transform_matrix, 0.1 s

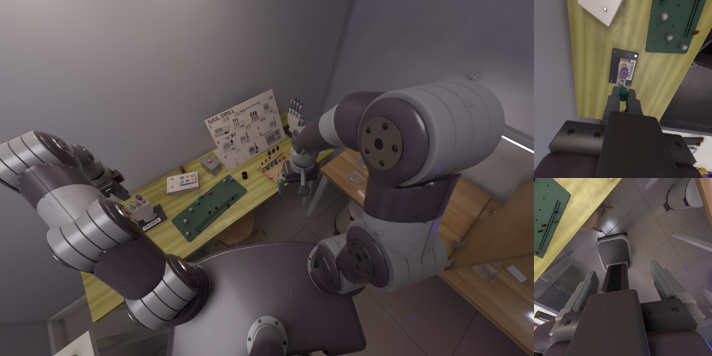R 317 -149 1115, 0 0 -100, 0 -100 0, 94. L 431 487 1012, 0 -1 -100, -86 -51 0, 15. Base. Camera 11 -8 1673, 54 -8 -84, -14 -99 0
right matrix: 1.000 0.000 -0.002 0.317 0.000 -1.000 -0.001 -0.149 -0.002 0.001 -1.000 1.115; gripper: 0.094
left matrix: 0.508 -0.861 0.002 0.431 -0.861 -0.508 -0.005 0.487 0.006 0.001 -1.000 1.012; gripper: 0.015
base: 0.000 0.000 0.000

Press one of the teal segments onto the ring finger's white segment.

right matrix: 1.000 0.000 -0.001 0.316 0.000 -1.000 0.000 -0.149 -0.001 0.000 -1.000 1.115
left matrix: 0.505 -0.863 0.003 0.431 -0.863 -0.505 -0.004 0.489 0.005 -0.001 -1.000 1.006; gripper: 0.000
